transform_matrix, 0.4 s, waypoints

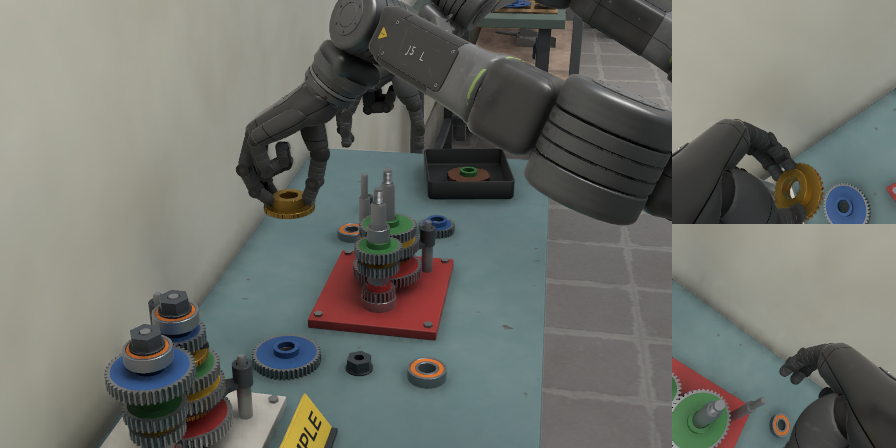R 538 -48 1029, 0 0 -100, 100 0 0, 84, tips 15 -3 124, 24 96 125, 7 96 125, -10 41 65, -22 39 59. L 601 205 1046, 0 0 -100, -100 0 0, 30, tips 15 -24 124, 24 -69 126, 6 -68 125, -10 -43 56, -22 -42 51. Base. Camera 326 1105 1435, 22 -88 -42, -97 -23 -2
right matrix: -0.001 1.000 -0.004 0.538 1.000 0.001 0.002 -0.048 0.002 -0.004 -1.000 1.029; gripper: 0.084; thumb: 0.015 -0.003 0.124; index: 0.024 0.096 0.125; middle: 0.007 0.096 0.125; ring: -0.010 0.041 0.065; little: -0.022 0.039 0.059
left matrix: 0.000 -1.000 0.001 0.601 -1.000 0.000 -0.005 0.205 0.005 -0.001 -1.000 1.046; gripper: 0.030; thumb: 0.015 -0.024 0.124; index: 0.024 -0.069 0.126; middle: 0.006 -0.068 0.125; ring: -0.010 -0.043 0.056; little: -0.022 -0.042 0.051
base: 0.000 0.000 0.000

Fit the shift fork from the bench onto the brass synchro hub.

right matrix: -0.003 1.000 0.002 0.583 1.000 0.003 0.000 -0.190 0.000 0.002 -1.000 0.994; thumb: 0.015 -0.003 0.125; middle: 0.006 0.097 0.125; ring: -0.010 0.040 0.066; little: -0.021 0.039 0.058
left matrix: -0.001 -1.000 0.001 0.558 -1.000 0.001 -0.003 0.092 0.003 -0.001 -1.000 1.045; gripper: 0.015; thumb: 0.017 -0.047 0.118; index: 0.022 -0.057 0.122; middle: 0.006 -0.057 0.121; little: -0.021 -0.042 0.050
